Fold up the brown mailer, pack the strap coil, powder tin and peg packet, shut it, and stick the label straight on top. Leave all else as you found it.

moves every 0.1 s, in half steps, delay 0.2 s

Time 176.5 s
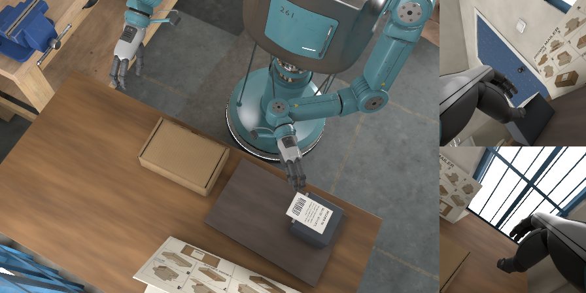C567 R451736401493593465453466419053t515513624i521581625m504581625e448696509 L564786343520554418487584552034t515478624i521429625m504429625e622768410

L511504475
L516502469
L514500469e513494479
L512498473
L509498482
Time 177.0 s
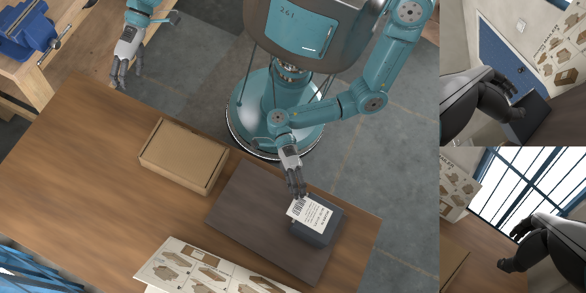C567 R451736401493593465453466419053t515513624i521581625m504581625e448696509 L566788336521553418487585551034t515478624i521429625m504429625e623767407

hold
L500500500
hold
Lt500498500i500502500m500503500
Lt500496500i500504500m500505500
Lm500505500
Lt500497500i500504500m500505500
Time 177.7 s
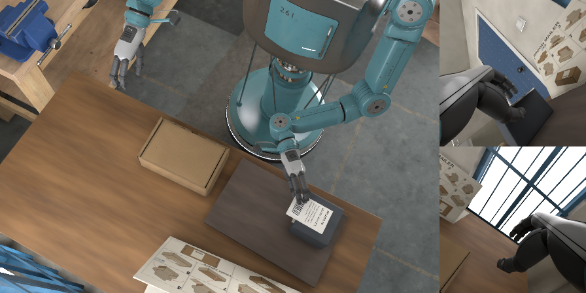C567 R451736401493593465453466419053t515513624i521581625m504581625e448696509 L568788334521553418487585552031t515477624i521430625m504430625e623767405

Lt500497500i500504500m500505500
Lt500497500i500504500m500505500
Lt499497500i500504500m500505500
Lt499497500i500504500m500505500
Lt500496500i500504500m500505500
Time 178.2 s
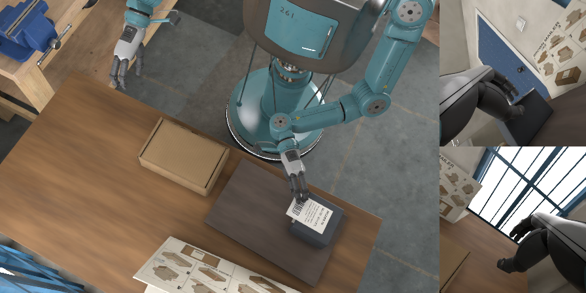C567 R451736401493593465453466419053t515513624i521581625m504581625e448696509 L568788334521553418487585552019t516472624i521436625m504438625e623767405

Lt500496500i500504500m500505500
Lt500496500i500504500m500505500
Lt500496500i500504500m500501500
Lt500496500i500505500m500500499
Lt500496500i500505500
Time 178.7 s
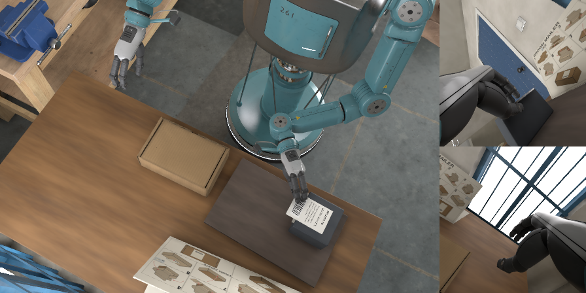C567 R451736401493593465453466419053t515513624i521581625m504581625e448696509 L567788334521553418487585551008t515466624i521443625m504444626e623767405

Lt500496500
Lt500496500i500500499
Lt500496500
Lt500499499i500504499
Lt500496498i500507499m500503499
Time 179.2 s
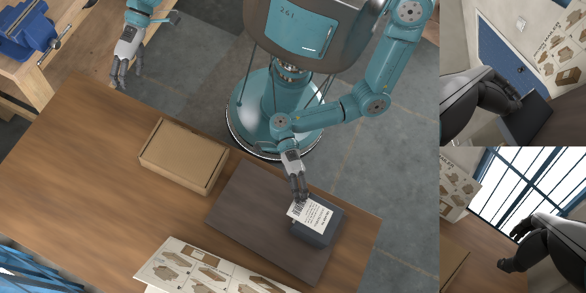C567 R451736401493593465453466419053t515513624i521581625m504581625e448696509 L568788334521553418487585551002t515461624i521445626m504443625e623767405

Lt500495498
hold
Lt501496499i499505498m501504498
hold
hold
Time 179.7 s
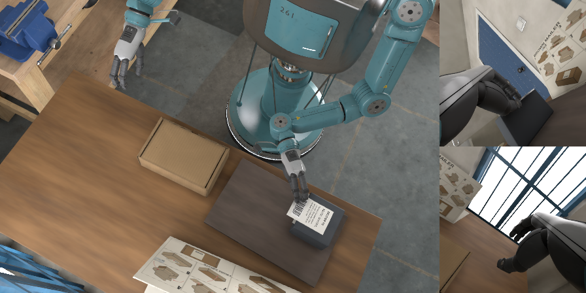C567 R451736401493593465453466419053t515513624i521581625m504581625e448696509 L568788334521553418487585551000t515460624i521447626m504443626e624767405

hold
hold
hold
hold
hold
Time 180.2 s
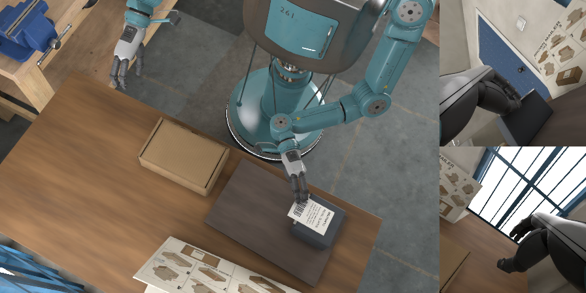C567 R451736401493593465453466419053t515513624i521581625m504581625e448696509 L568788334521553418487585551000t515460624i521447626m505443625e624767405

hold
hold
hold
hold
hold
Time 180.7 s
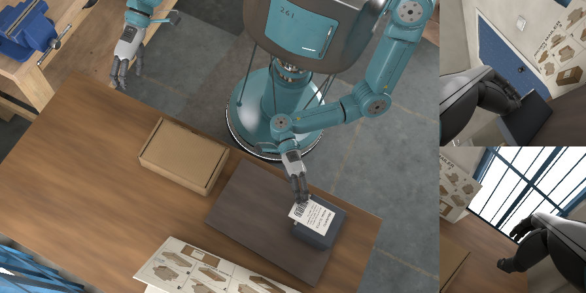C567 R451736401493593465453466419053t515513624i521581625m504581625e448696509 L568788334521553418487585551000t514460624i521446626m505443625e624767405

hold
hold
hold
Lt503497499
hold
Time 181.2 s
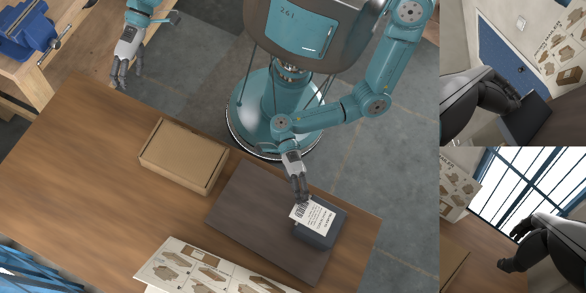C567 R451736401493593465453466419053t515513624i521581625m504581625e448696509 L568788334521553418487585551000t514460624i521446626m505443625e624767405

hold
hold
hold
hold
hold
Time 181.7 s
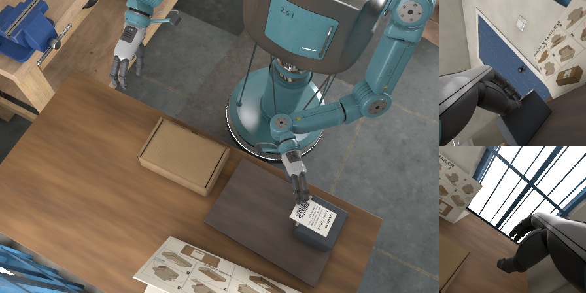C567 R451736401493593465453466419053t515513624i521581625m504581625e448696509 L568788334521553418487585551000t514460624i521446626m505443625e624767405

hold
hold
Lt504497499i500506498
hold
hold
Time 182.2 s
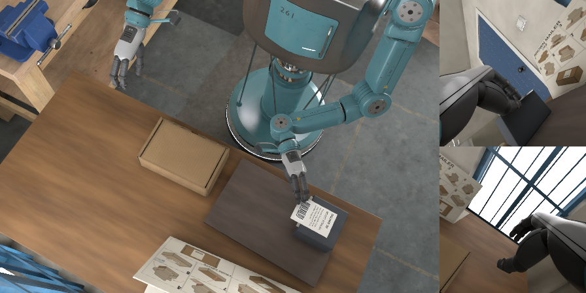C567 R451736401493593465453466419053t515513624i521581625m504581625e448696509 L568788334521553418487585551000t515460624i521446626m505444625e624767405

Lt504496499
Lt501497499i500502499
Lt499499500i500501500m500501500
Lt499501500i500499500m500499500
Lt499502500i500499500m500497500
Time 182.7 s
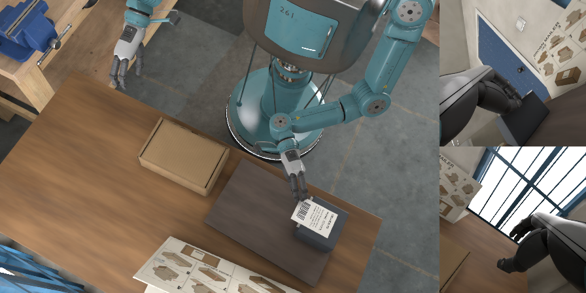C567 R451736401493593465453466419053t515513624i521581625m504581625e448696509 L567788334521553418487585552000t515460624i522448625m505445625e623767405

Lt500503500i500498500m500497500
Lt500504500i500495500m500496500
Lt500510500i500488500m500491500
Lt500510500i500488500
Lm500495501
Lt500504501
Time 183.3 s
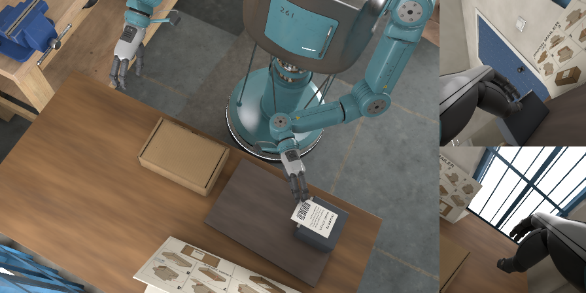C567 R451736401493593465453466419053t515513624i521581625m504581625e448696509 L568788334521553418487585552020t515470624i522436625m505434625e623767405

hold
hold
L506500492
L511500487500498500500
L513500485500496500500
L511500487
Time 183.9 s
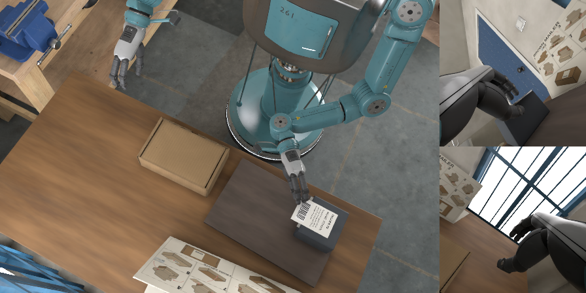C567 R451736401493593465453466419053t515513624i521581625m504581625e448696509 L568788333521553418487585551024t515473625i522434625m505434625e624767405

L507500490500498500500
hold
hold
hold
Lt500493500i500505500m499505500
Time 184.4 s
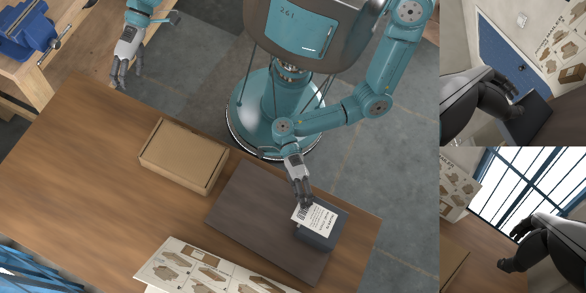C567 R451736401493593465453466419053t515513624i521581625m504581625e448696509 L570788331522553418486585551024t515473625i522434625m505434625e624766404

hold
Lt500493500i500505500m500506500
Lt500494500i500505500m500506500
Lt500494500i500505500m500506500
Lt500494500i500505500m500506500
Lt500494500i499505500m500506500
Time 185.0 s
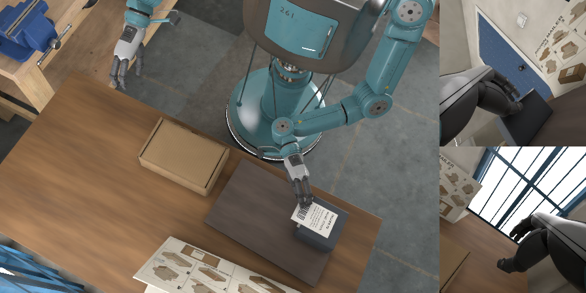C567 R451736401493593465453466419053t515513624i521581625m504581625e448696509 L570788331522553418486585551006t515463625i522442625m504443626e624766404

Lt500498499m500501499
Lt501494498i499503499m500503498
Lt501491497i500504498m501505497
Li500503498
Lt501494498
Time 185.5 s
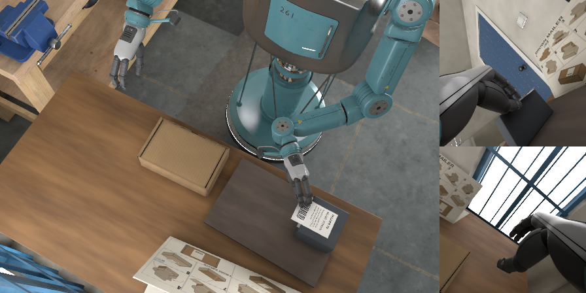C567 R451736401493593465453466419053t515513624i521581625m504581625e448696509 L570788331522553418486585551000t515459625i521445626m504443626e624766404

hold
Lt500495498m500505498
hold
hold
L502488500
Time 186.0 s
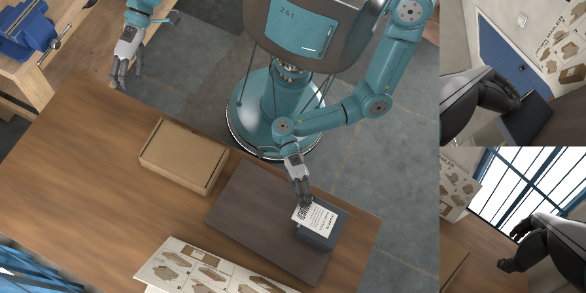C567 R451736401493593465453466419053t515513624i521581625m504581625e448696509 L570788331523553418486585551000t515459624i521445625m504443626e624766404

L504472498
L506460496
L508452496
L512448495
L514446493
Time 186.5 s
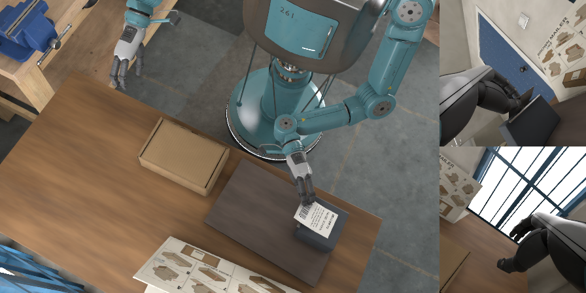C567 R451736401493593465453466419053t515513624i521581625m504581625e448696509 L572780330522553418486585551000t515458624i521445625m504446625e627766403

L521444487e525490481
L525446485e527488480
L523454487e523490483
L517466491
L508482494
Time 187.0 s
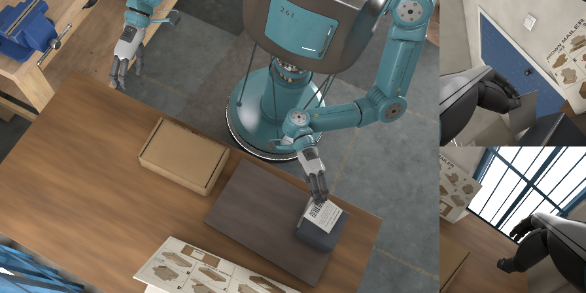C567 R451736401493593465453466419053t515513624i521581625m504581625e448696509 L577766327522553418486585551000t515458624i521445625m504446625e634764399

hold
hold
L500500500
R500502498t500503500i500497500m500498500 L498500502
R505510486500496496500t500508500i500492500m500492500 L485500509500508502500
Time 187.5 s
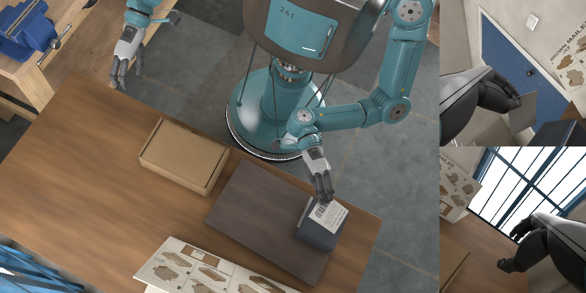C567 R451736401493593465453466419053t515513624i521581625m504581625e448696509 L578764327522553418486585551000t515458624i521445625m504446625e635763398

R508520472498494492500t500512500i500488500m500489500 L469498518500516504500
R513534455499490490500t500511500i500488500m500489500 L450498527500524506500
R518546439499486486500t500510500i500489500m500489500 L438498534502530506500
R520554429497482482500t500502499i500498500m500499500 L432500538502534508500
R520556425497482482500t501512497i500492498m500496499 L430502538502536508500e500498498
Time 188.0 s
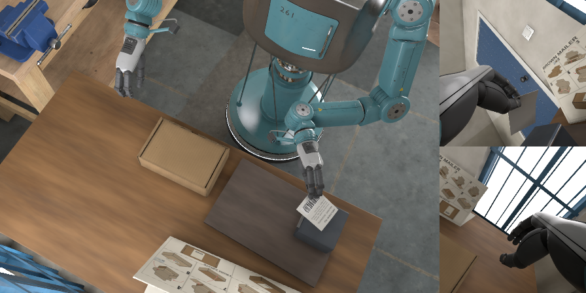C567 R454743391503593464456469415026t515526625i521566625m504567625e446698500 L568763332507554416491584553000t515458624i521445625m504446625e634764400

R522556423497482482500t500503500i500497500m500496500 L430502540500536508500e500496494
R522556423497482482500m500496501 L432502538500536508500e498498496
R522558423497480482500t500501500i500499500m500499500 L432504538502536508500e494500496
R522556427499482482500t501514496i499490497m500496498 L432504538502534508500e492498494
R517542441499486486500t500501500i500499500m500499500 L446504529502528506500
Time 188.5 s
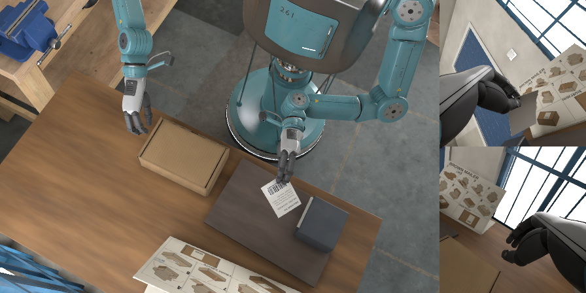C567 R461758371526590465467474409016t516532624i521562625m504563625e447703479 L547764343475554419503584555000t515458624i521445625m504446625e634764399

R511530457497490490500t500504499i500498500m500498500 L461502520502520504500
R506524462496494492500t499492502i501506502m500502501 L467502518500516504500
R506526464498494492500i500504501 L467502518500516504500
R511534457501490490500 L459502522502522506500
R513540445499486488500 L442504529502530508500
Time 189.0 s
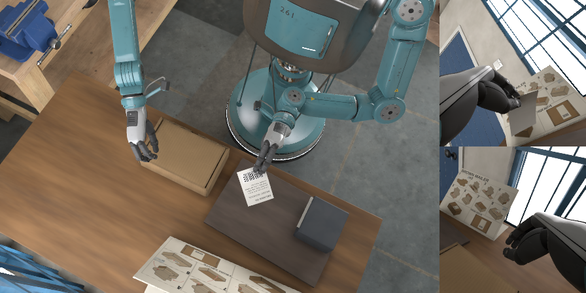C567 R465767358538586467474476406013t516533624i521561625m504562625e451707464 L535764349457553426510584554000t515458624i521445625m504446625e631763398

R515540449497486488500 L432504534502534508500e481492485
R512532463499490490500 L428504536502534508500e475490481
R505518478498496496500 L428504538502534508500
L430504538502536508500
L430504536500536508500
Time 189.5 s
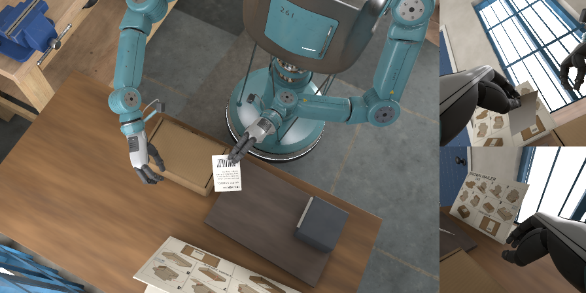C567 R469776347550582471481478404016t515531624i521562625m504563625e462724452 L516765359434550443520584551000t515458624i521445625m504446625e626762395

R498498500500500500500 L430504536502536508500
R500500500 L430504534502536506500e461484482
R500500500 L430504532502534508500e455480481
L440504529502528506500
L457502522502522504500
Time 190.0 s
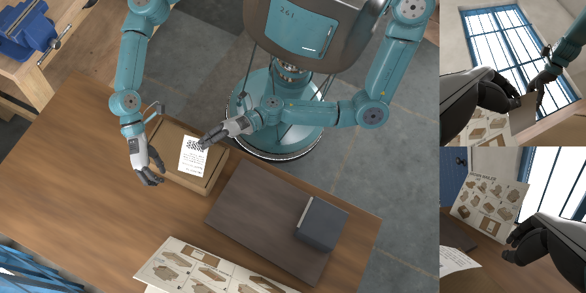C567 R469776347550582471481478404016t515531624i521562625m504563625e462724452 L496766369416544468529586543000t515458624i521445625m504446625e615758391

L475500513500514502500
hold
L498500500
hold
hold
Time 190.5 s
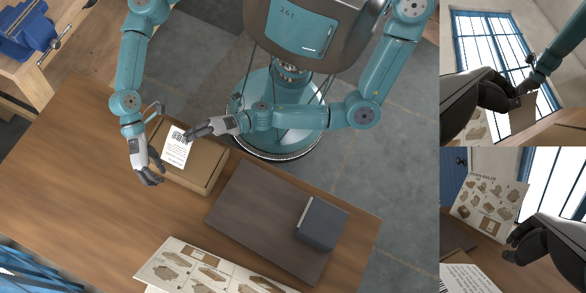C567 R469776347550582471481478404016t515531624i521562625m504563625e462724452 L489767373412543478532586540000t515458624i521445625m504446625e610756390

L500508502
L500524506500498502500
L502534506502498502500
L502534506
L502532508506500496500
L503530512512500493500
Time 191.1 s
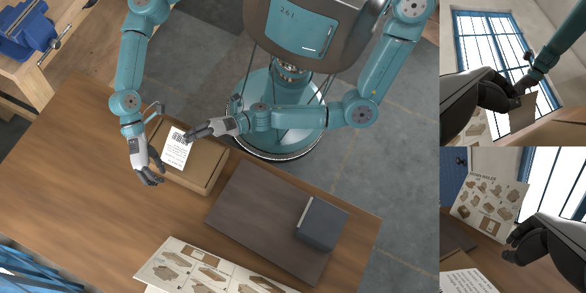C567 R469776347549582471481478404016t515531624i521562625m504563625e462724452 L489772373412542477531586541000t515458624i521445625m504446625e609757392

R506504508502494504500 L505528510515500491500
R513510523503484510500 L506530508517500491500
R518516533505476516500 L506532508514500493500
R524520539507472520500 L505532510510500495500
R526522542507472522500 L504530508506500496500
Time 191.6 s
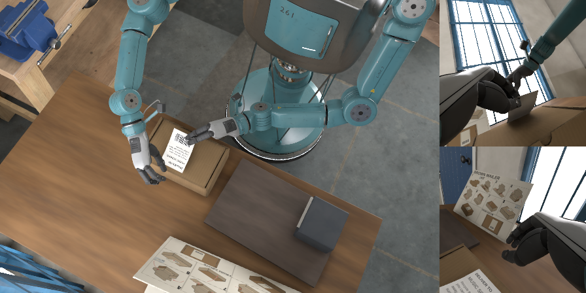C567 R471777350547585476489478403016t515531624i521562625m504563625e461724453 L491780376415550483536578551000t515458624i521445625m504446625e610759395

R526522542507470520500e487486511 L504528506
R522524535507474516500e494490508 L502520504
R514528527503484512500
R511530519502492506500 L500502500
R507528510
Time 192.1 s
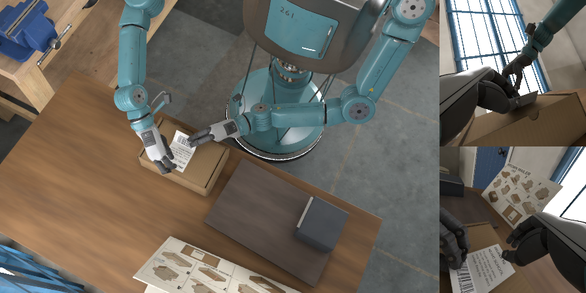C567 R476784361535593491517484403016t515531624i521562625m504563625e458723456 L491787378416552485537576554000t515458624i521445625m504446625e610760396

R502518504
hold
hold
Rt499499501 Lt500497499
Lt500498500i500502500m500501500
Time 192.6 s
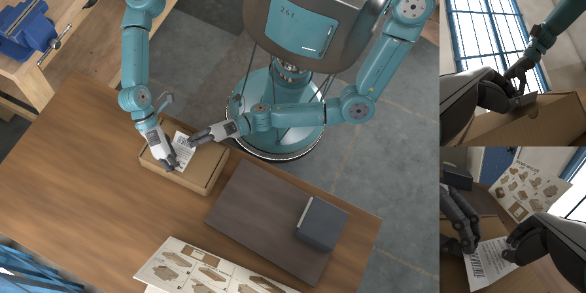C567 R477788363534594492519485403015t516532624i521562625m504563625e459724457 L491787378416552485538576554000t515458624i521445625m504446625e610760396

Lt500501500i500499500m500499500
Rt498498501
Lt500502500i500498500m500498500
Lt500502500i500497500m500497500
Rt498498500 Lt500504500i500496500m500496500
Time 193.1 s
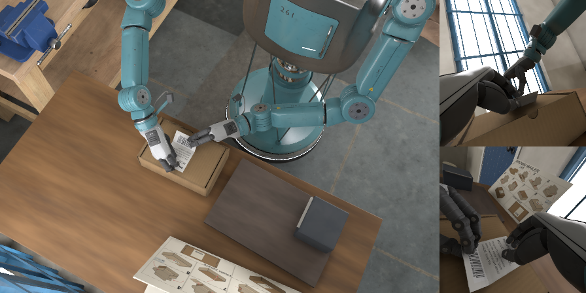C567 R477788363534594492519485403015t516532625i521562625m504563625e459724457 L491787378416552485538576554000t515459624i521444625m504445625e610760396

R502508500 Lt500509500i500494500m500494500
Rt498497500 Lt501510500i500496500
Lt501508500
Rt497497500 Lt501505500
hold
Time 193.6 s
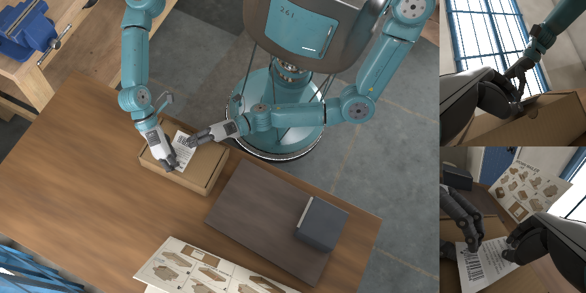C567 R477788363534594492519485403016t516532624i521562625m504563625e459724457 L491787378416552485537576554017t515470624i521438625m504438625e609760396

hold
L504500502
L512500509t501501500
Rt497498501 L519498517t501500500
L525496521
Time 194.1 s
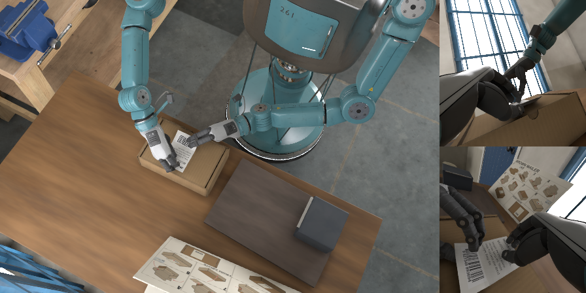C567 R478788363534594492519485403016t516531624i521562625m504563625e459724457 L492787379416552485537576554018t515471624i521438625m504438625e610761397

L525496517t500498500
L528496508502500496500
L530494494502500492500t499498500e535498488
Rt496498500 L532492468503500486500e534488470
L527490445503500480500e531478456
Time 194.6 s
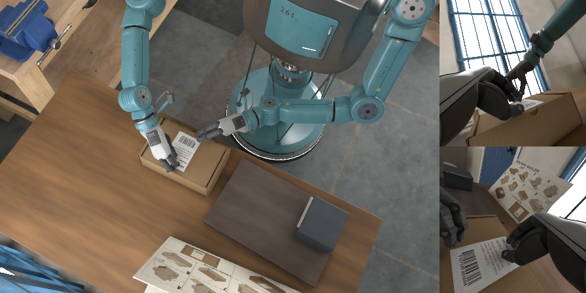C567 R478788363534594492519485403016t516531625i521562625m504563625e459724457 L500786382418555485540574554017t515470624i521438625m504438625e619762397

L523496443503500480500e523476455
Rt496498500 L519506453503500486500e514478465
L509516475500500492500
Rt495498500 L503520490
L500516500
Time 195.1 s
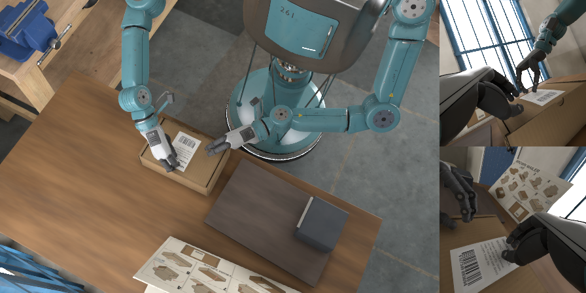C567 R478788363534594492519485403016t516531624i521562625m504563625e459724457 L506787370426566487549567556016t515469624i521438625m504438625e624757388

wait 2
Rt496498501
R498504500 Lt499503501
R498490500 L498506498
R500474504 Lt499504502
R511468517t500499500 L498506500
